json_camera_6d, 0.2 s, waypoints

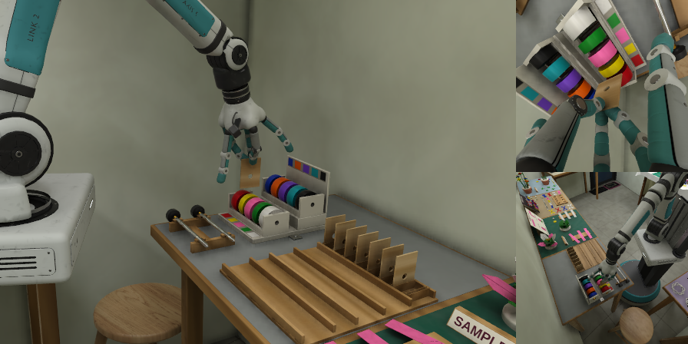R -17 -32 1166, 19 85 49, -50 -34 79, 1, tips 0 -7 146, 95 -31 143, 7 7 147, -6 7 148, -89 -29 145. Base. Camera 448, 4 -96 -28
{"arm": {"position": [-0.017, -0.032, 1.166], "rotation": [-0.844, 0.392, -0.366, -0.503, -0.343, 0.793], "gripper": 0.001, "thumb": [0.000, -0.007, 0.146], "index": [0.095, -0.031, 0.143], "middle": [0.007, 0.007, 0.147], "ring": [-0.006, 0.007, 0.148], "little": [-0.089, -0.029, 0.145]}, "base": [0.000, 0.000, 0.000]}

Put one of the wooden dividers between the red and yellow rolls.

{"arm": {"position": [-0.022, -0.030, 1.174], "rotation": [-0.844, 0.392, -0.366, -0.504, -0.348, 0.790], "gripper": 0.000, "thumb": [0.000, 0.001, 0.141], "index": [0.100, -0.032, 0.140], "middle": [0.001, 0.001, 0.142], "ring": [0.000, -0.001, 0.142], "little": [-0.089, -0.029, 0.145]}, "base": [0.000, 0.000, 0.000]}
